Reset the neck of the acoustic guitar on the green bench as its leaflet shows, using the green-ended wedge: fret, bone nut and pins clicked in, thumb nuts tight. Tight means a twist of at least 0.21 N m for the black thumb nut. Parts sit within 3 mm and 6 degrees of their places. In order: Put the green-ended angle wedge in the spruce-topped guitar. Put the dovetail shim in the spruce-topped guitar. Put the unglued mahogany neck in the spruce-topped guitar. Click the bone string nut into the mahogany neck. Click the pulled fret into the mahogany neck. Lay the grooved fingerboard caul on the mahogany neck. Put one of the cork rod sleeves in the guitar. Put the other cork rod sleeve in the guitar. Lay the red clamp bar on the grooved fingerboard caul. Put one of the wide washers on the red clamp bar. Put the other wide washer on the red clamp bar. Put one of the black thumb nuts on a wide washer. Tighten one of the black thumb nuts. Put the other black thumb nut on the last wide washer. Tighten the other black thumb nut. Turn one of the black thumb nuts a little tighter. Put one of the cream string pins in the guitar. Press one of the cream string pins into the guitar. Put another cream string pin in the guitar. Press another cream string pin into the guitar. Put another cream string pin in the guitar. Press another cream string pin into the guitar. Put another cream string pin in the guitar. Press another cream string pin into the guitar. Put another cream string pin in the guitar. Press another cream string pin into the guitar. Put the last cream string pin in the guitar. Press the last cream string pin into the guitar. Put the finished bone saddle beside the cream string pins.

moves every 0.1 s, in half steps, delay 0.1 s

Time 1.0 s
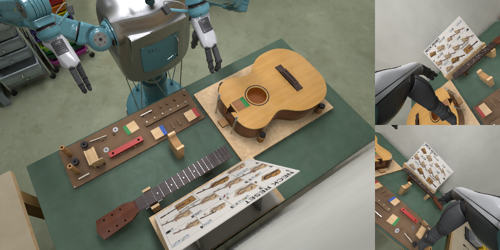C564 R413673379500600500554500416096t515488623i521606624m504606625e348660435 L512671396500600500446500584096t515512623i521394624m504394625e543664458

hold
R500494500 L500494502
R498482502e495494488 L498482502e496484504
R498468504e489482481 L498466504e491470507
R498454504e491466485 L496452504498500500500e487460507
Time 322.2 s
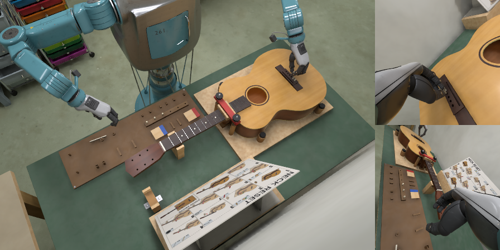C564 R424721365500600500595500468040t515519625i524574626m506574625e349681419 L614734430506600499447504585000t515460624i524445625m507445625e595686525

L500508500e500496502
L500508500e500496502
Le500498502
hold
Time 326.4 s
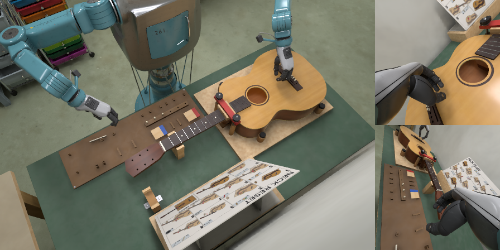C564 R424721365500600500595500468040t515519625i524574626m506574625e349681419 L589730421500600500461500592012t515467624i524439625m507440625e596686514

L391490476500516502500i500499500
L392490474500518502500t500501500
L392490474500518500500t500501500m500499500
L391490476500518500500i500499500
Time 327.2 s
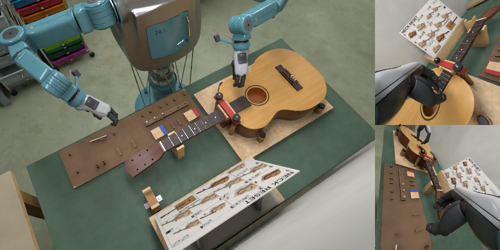C564 R424721365500600499595500468040t515519625i524574626m506574625e349681419 L543726411500600500484500599018t515470624i524437625m507437625e589690485

L391500476500516500500
L395520476500516500500
L401540477500516500500
L405550479500516502500
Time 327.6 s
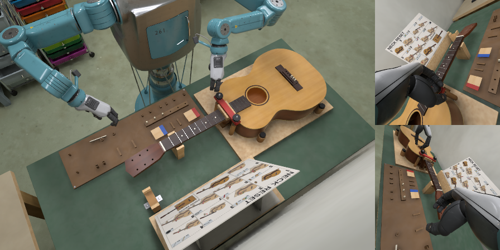C564 R423721365500600500595500468040t515519625i524574626m506574625e349681419 L520728406500600500497500600018t515470624i524437625m507436625e579694468

L405554479500516502500e444530446
L405556479500514500500e440528449
L405554479500514500500e435530453
L405554479498516502500e433532461
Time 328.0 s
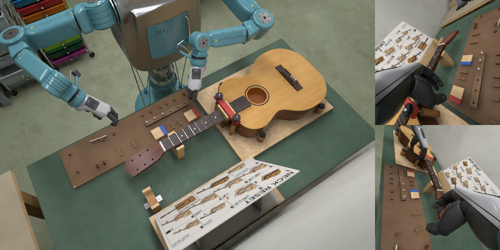C564 R424721365500600500595500468040t515519625i524574626m506574625e349681419 L500740402500600501507499600018t515470624i524437625m507436625e566700457

L405556479498516502500e430532465
L409552479498514500500
L413548482500514500500
L431540485500512500500
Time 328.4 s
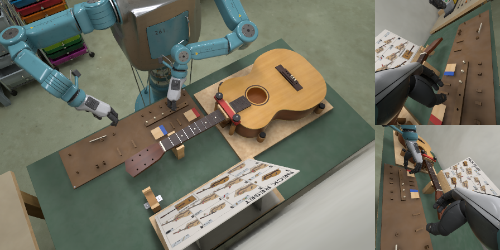C564 R424721365500600500595500468040t515519625i524574626m506574625e349681419 L480751398500600500518500598018t515470624i524437625m507436625e550706450

L453528489
L476514494498504502500
hold
hold
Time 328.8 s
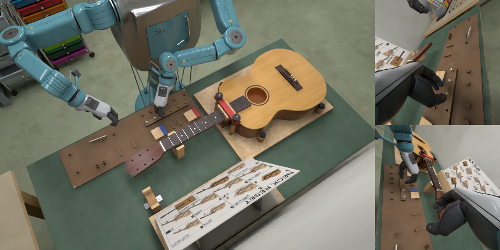C564 R423721365500600500595500468040t515519625i524574626m506574625e349681419 L471756396500600500523500597018t515470624i524437625m507436625e545708449

hold
hold
L500502500
hold
L500500500
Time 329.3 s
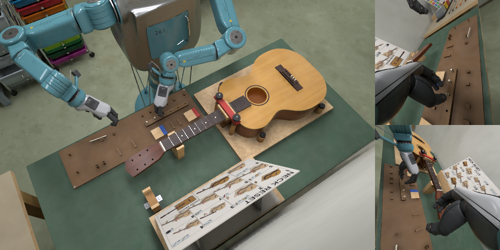C564 R424721365500600500595500468040t515519625i524574626m506574625e349681419 L471756396500600500523500597018t515470624i524437625m507436625e545708449

hold
hold
L500518500e495516508
L500536502t500498500i500503500m500502500e491534515
L500540502i500501500m500501500e491532515
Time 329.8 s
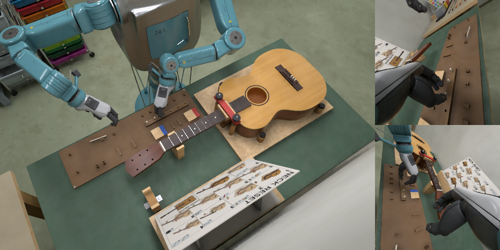C564 R423721365500600500595500468040t515519625i524574626m506574625e349681419 L471760396500600500523500597017t515470624i524437625m507437625e544712451

L500532500500500498500t500496499i500502499e493520510
L500518500t501500500i500501500
L500506500500500500500t500497500i500502500m500501500
Lt500498500
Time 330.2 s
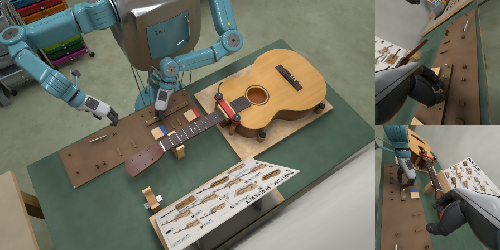C564 R423721365500600500595500468040t515519625i524574626m506574625e349681419 L471764396500600500523500597013t515467624i524440625m507438625e543714452

Lt500500501m500502500
Lt500497500i500504500m500504500
Lt500497500m500504500
Lt500496500m500505500
Lt500496499m500501499
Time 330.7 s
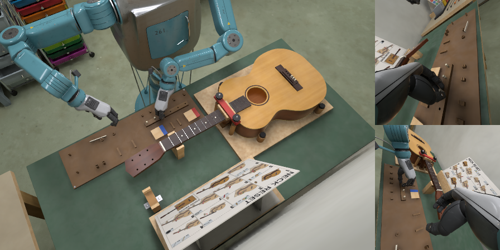C564 R424721365500600500595500468040t515519625i524574626m506574625e349681419 L471764396500600500523500597005t515463624i524444625m507442625e543714452

Lt500499500m500501500
Lt500498500i500502500m500501500
Lt500498499
L500498500t500497500i500505500m500503500
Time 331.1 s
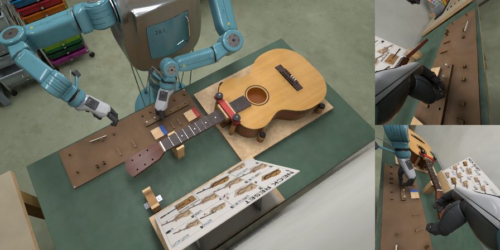C564 R424721365500600500595500468040t515519625i524574626m506574625e349681419 L471764396500600500523500597002t515462624i524445625m507443625e543714452

L500488500t500499500m500504500
L500476500t500502501m500502501
L500470500t500497499i499501499m500501499
L500470500
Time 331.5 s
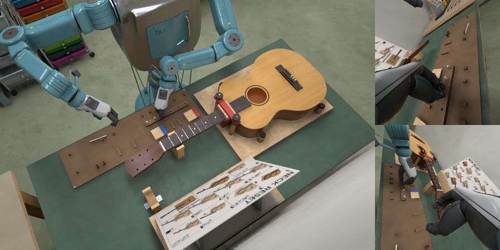C564 R424721365500600500595500468040t515519625i524574626m506574625e349681419 L471760396500600500523500597001t515462625i524448626m507446626e543713451

L500482500t500494498i499502499m500502498
Lm500502500
L500498500
hold
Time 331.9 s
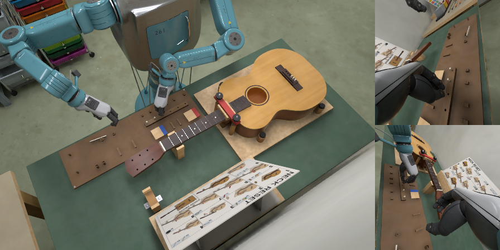C564 R424721365500600500595500468040t515519625i524574626m506574625e349681419 L471757396500600500523500597000t515461624i524448625m507445626e544712451

Lt501496499
hold
L510494503500498500500
L529484508500496500500
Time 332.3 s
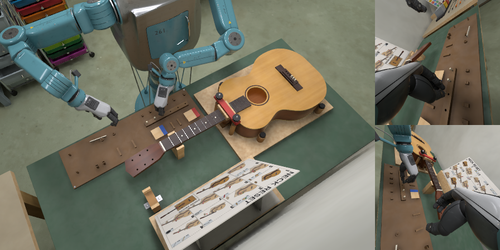C564 R423721365500600500595500468040t515519625i524574626m506574625e349681419 L472757396500600500523500597000t515461624i524448625m507446626e544712451

L555472514500492500500
L577462522500488500500e565482523
L590458525502484500500e574478529
L598456527502484500500e576478536
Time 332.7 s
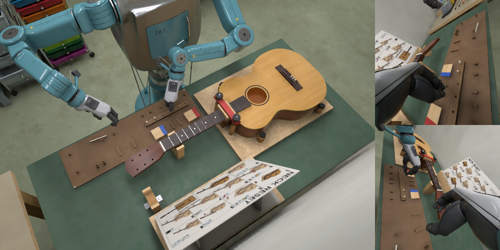C564 R424721365500600500595500468040t515519625i524574626m506574625e349681419 L487749400500600500515500599000t515461624i524448625m507446626e557709456

L600456527502484500500e575476542
L600456527500484500500e571474547
L598454525500484500500i500502500m499503499e566470551
L598456527502484498500
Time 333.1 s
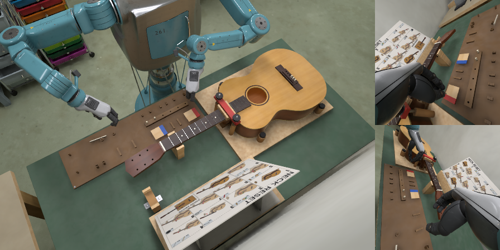C564 R424721365500600500595500468040t515519625i524574626m506574625e349681419 L508740406499600499503501600000t515461624i524448626m507446626e573703466

L600458527502484498500
L602466527502484500500
L606476528500482500500
L606486528500482500500
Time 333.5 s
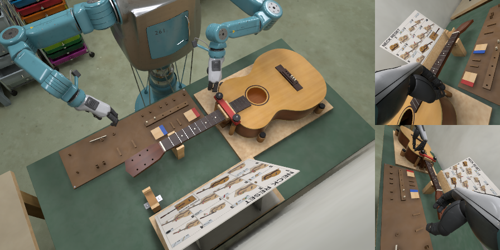C564 R424721365500600500595500468040t515519625i524574626m506574625e349681419 L530732411500600500491500600000t516460624i524448626m506446626e585698480

L606492530502484500500e542474583
L608494530502484498500
L608494528500482498500
L608494528500482500500
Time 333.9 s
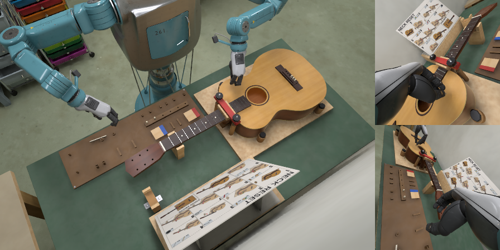C564 R424721365500600500595500468040t515519625i524574626m506574625e349681419 L553731417500600500478500598000t516460624i524448626m506446626e593694498

L608494530500482500500
L608494530500482500500
L608494530500482500500
L608494528500482498500i499502499
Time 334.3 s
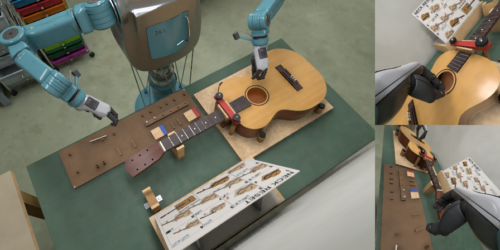C564 R424721365500600500595500468040t515519625i524574626m506574625e349681419 L576729424499600500466500594000t516460624i524448626m506446626e595689514

L608494528500482498500e500474550
L608494530500482500500
L606494530500484500500
L602496527500484500500
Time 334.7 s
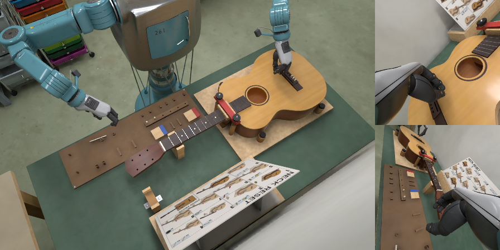C564 R424721365500600499595500468040t515519625i524574626m506574625e349681419 L599728430499600500454500589000t516460624i524449625m506446626e595685524

L585506522500486498500
L555522516500490498500
L525524508
L510514503
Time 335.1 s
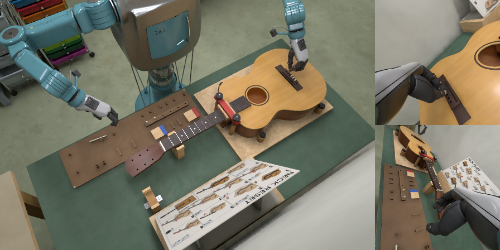C564 R424721365500600500595500468040t515519625i524574626m506574625e349681419 L612731433500600500448500585000t516460624i524449625m506446626e594685527

hold
hold
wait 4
L498500500498500498500
L498500500494500496500
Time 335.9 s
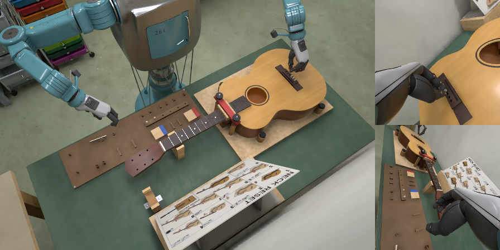C564 R424721365500600500595500468040t515519625i524574626m506574625e349681419 L612732433500600500448500585000t516460624i524449625m506446626e594685527

L498502500492500495500
L500504500492500495500
L500504500492500495500
L500504500494500496500
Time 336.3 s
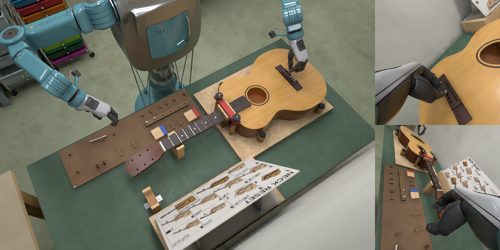C564 R424721365500600500595500468040t515519625i524574626m506574625e349681419 L612732433504600495448507585000t516460624i524449625m506446626e594685530

L500506502496500496500
L500510500496500496500
L500510500
L500508500
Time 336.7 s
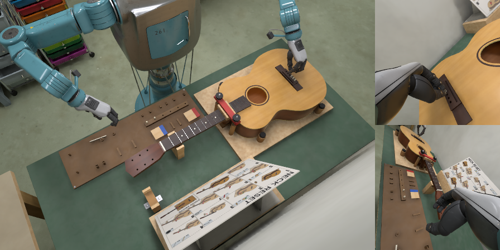C564 R424721365500600500595500468040t515519625i524574626m506574625e349681419 L612734433507599492448511585000t516460624i524449625m506447626e594685531

L500506500
L500506500
hold
L500502500
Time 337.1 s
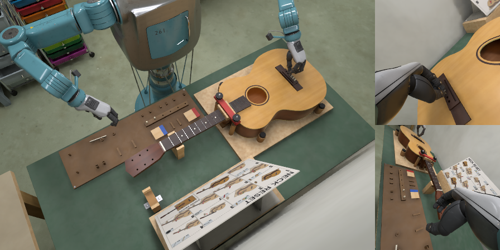C564 R424721365500600500595500468040t515519625i524574626m506574625e349681419 L612735433507599492448511585000t516460624i524449625m506447626e594685531

hold
hold
L500506500
L500512500
L500514500
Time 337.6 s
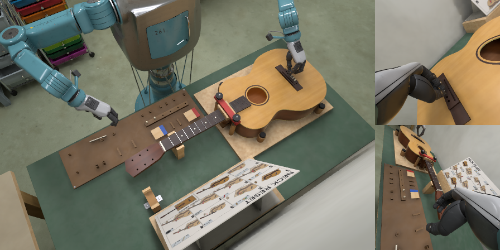C564 R424721365500600500595500468040t515519625i524574626m506574625e349681419 L612736433507599492448511585000t516460624i524449625m506447626e594686531

L500512500t500497499m500501499
L500510500t500498499i500500499m500500499
Lt499501500i500497500m500498500
Lt499503501i500495500m500497500
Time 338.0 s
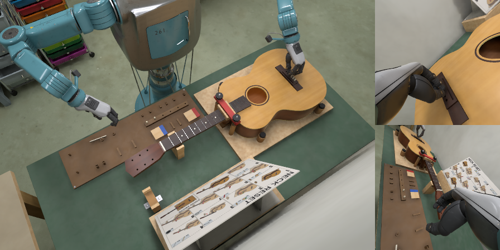C564 R423721365500600500595500468040t515519625i524574626m506574625e349681419 L612738433507599492448511585000t516460624i524448625m506446625e593686531

Lt499504501i500495500
Li500496500m501498500
Li500497500
hold
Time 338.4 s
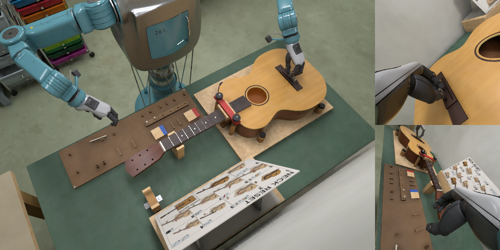C564 R424721365500600500595500468040t515519625i524574626m506574625e349681419 L612738433507599492448511585005t515463625i524443625m506443625e593686531

hold
L500498500t500502500i500498501m500496501
L500494500i500499501
L500482498500500502500i500499500
L502474496502500502500m500499500
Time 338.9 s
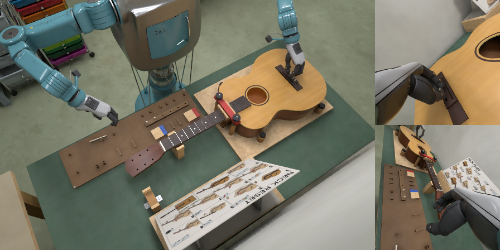C564 R424721365500600500595500468040t515519625i524574626m506574625e349681419 L612737433507599492448511585010t515465625i524441626m507440626e594686531

L507480490506500504500m500501500
L511492485509500509500
L511500483511500511500
L509500487509500509500
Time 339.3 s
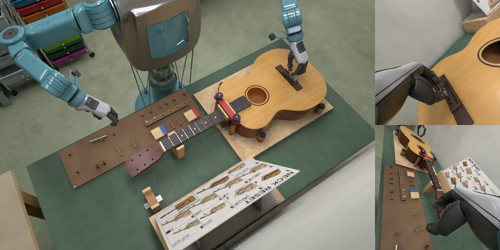C564 R423721365500600500595500468040t515519625i524574626m506574625e349681419 L613734431502600496448504585010t515465625i524441625m507441626e595687525

L503500492506500504500
hold
L500506500
L502512500
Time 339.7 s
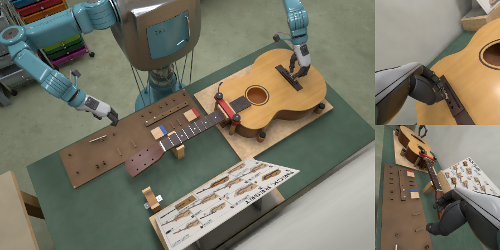C564 R423721365500600500595500468040t515519625i524574626m506574625e349681419 L614734429499600500448499585010t515465625i524441625m507441626e595687523

L500516500
L500516500
L500522500
L500522500t501500500
